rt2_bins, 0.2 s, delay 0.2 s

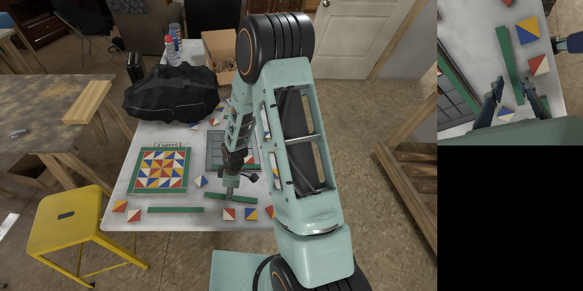R 374 128 47, 0 0 -100, -100 4 0, 37. Base. Camera -3 142 800, 64 6 -77, 9 -100 0

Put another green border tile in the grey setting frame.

0 124 125 124 128 128 128 187 128 128 128
